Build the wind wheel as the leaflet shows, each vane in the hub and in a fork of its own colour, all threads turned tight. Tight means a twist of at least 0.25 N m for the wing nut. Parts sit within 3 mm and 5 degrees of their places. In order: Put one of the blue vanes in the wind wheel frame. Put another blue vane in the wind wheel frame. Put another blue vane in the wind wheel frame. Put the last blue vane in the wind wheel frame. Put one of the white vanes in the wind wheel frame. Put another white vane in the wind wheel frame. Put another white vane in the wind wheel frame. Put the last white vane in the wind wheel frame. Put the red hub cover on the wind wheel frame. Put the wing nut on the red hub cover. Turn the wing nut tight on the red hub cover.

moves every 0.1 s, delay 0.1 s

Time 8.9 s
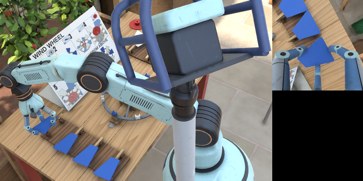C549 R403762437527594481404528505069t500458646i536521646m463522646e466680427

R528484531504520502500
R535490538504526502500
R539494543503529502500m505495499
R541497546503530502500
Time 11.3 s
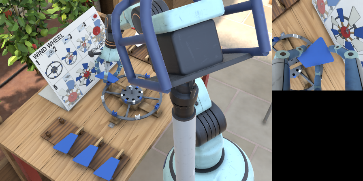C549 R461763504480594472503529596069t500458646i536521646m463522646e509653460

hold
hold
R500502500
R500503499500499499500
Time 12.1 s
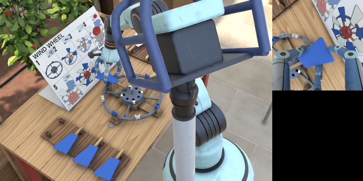C549 R461765503481594472502529596069t500458646i536521646m463522646e508654461

R500503500
R500503500
R500504500
R501504500
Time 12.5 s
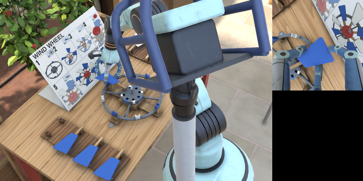C549 R461766503481594472502529596069t500458646i536521646m463522646e508655461

R501504500
R500504500
R500503500
R500502500
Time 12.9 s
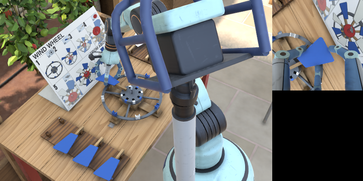C549 R461768503481594472502529596069t500458646i536521646m463522646e508655462

hold
hold
hold
hold
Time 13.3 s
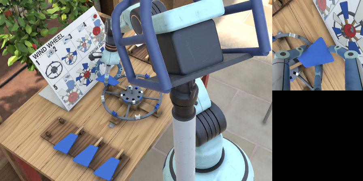C549 R461768503481594472502529596069t500458646i536521646m463522646e508656462

hold
hold
hold
Rt500502500i498499500m503497500
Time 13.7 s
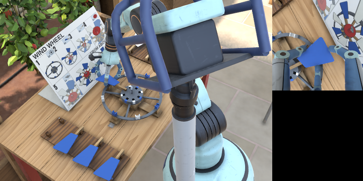C549 R461768503481594472502529596069t500458646i536521646m463522646e508656462

Rt500501500i499500500m501500500
Rt500498500i502501500m498501500
Rt500496500i504502500m496502500
Rt500494500i506503500m495503500
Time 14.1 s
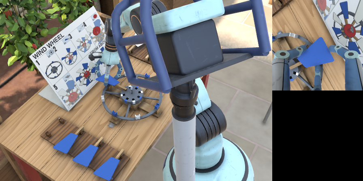C549 R461768503481594472502529596073t500455647i538522646m461523646e508655462

Rm496502500
Rm498501500
hold
R500498500
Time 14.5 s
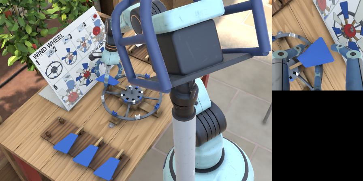C549 R461768503481594472502529596082t500451647i542525646m457524647e508656462

R501496501
R503488503
R505478506
R504472505501498500500
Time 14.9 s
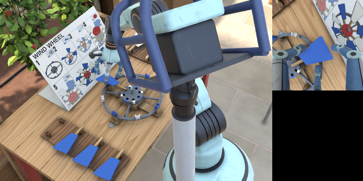C549 R462764504481594472502529596082t500451647i542525646m457524647e509654461

R500473498502495499500
R492480485502489499500
R482491468503481499500
R476499455504475499500
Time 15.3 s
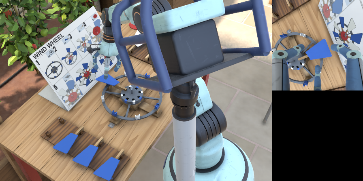C549 R459754498486595473486525596082t500451647i542525646m457524647e509648454

R472503447504472499500
R471504445503471499500
R470505444502471499500
R470505444501471498500
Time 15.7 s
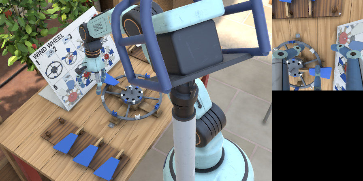C549 R447756474499597475446521582082t500451647i542525646m457524647e501645442

R470505444500471498500
R470505445499471498500
R471505446498471498500
R470506444497471498500
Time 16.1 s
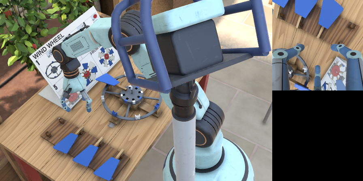C549 R435758450514596478416523550082t500451647i542525646m457524647e491648432

R470508444496471498500
R474513448495473498500
R480521456495478498500
R488528468496485499500
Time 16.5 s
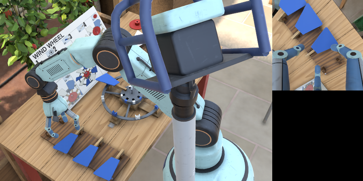C549 R424764427526594480405529511082t500451647i542525646m457524647e478657423

R496531481497492500500
R500526491
R501515497
R501507499500500500500
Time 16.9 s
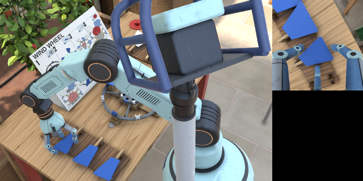C549 R423774421528594480405530503082t500451647i542525646m457524647e474662421

hold
hold
hold
hold
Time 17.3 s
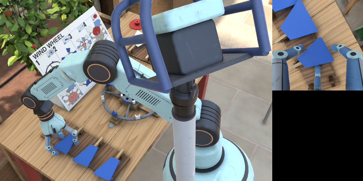C549 R424775421528594480405530503082t500451647i542525646m457524647e473663421

hold
hold
hold
R501501500500499501500t500505500i496497500m504498500
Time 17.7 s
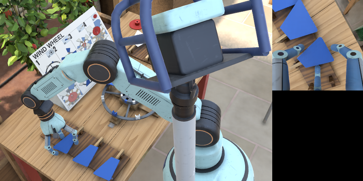C549 R424775421528594480405530503082t500451647i542525646m457524647e473663421

hold
Rt500505500i496497500m504498500
Rt500505500i496498500m504498500
Rt500505500i496498500m504497500
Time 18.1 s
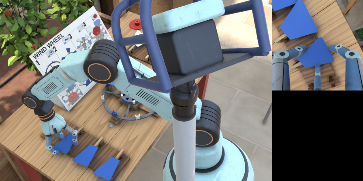C549 R424776421528594480404529502072t500456647i538522646m461522647e474663421

Rt500501500i499500500m501499500
Rt500503499i495497499m505497499
Rt500504499m506496499
R500499500t500505499i494497499m507496499
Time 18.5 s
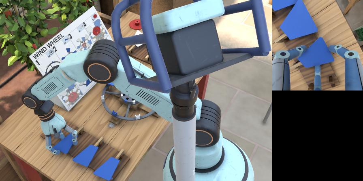C549 R424776421528594480404529502070t500457646i537521646m462522646e474663421

R500497500
R500495500m506496499
R500493500
R500483500
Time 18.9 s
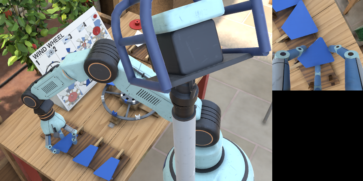C549 R424774421528594480404529503069t500458646i536521646m463522646e474662421

R501472500
R502464502501501500500
R505461504502504500500
R512464512505512500500
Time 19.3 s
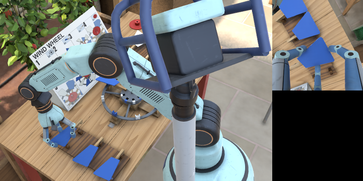C549 R424761422527594481404528504069t500458646i536521646m463522646e478656420

R521472521508520499500
R530482530510529499500
R535491537512535500500
R537495539512537501500
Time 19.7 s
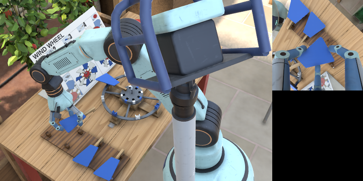C549 R436750435519597485416524548069t500458646i536521646m463522646e494642422

R538497539512538502500
R538498539511538502500
R539498539510539503500
R538498539509539504500
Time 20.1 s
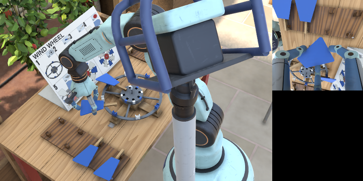C549 R453749453508599493458510590069t500458646i536521646m463522646e508633425

R538497539508539505500
R538497539507539505500
R539498539506539506500
R538498539504539507500
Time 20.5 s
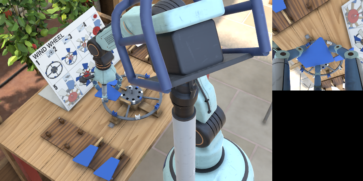C549 R470748471497600501517499599069t500458646i536521646m463522646e520629426

R538498539503539508500
R538498540503539509500i496497499m505495499
R538498539502539509500
R538498539500538510500
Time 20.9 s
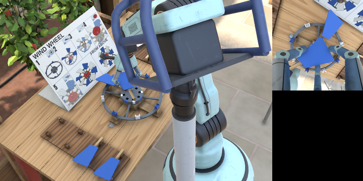C549 R486747488486599509570503572069t500457646i536520646m462521646e528627427

R538499539500538511500
R538501539499538511500
R537506538498536512500
R530517532497530511500
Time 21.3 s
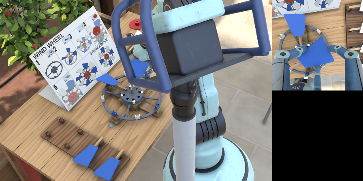C549 R502748506476596517596520522069t500457646i536520646m462521646e532628434

R523527525498523508500
R513531514499513504500
R506531506500506502500
R501522501
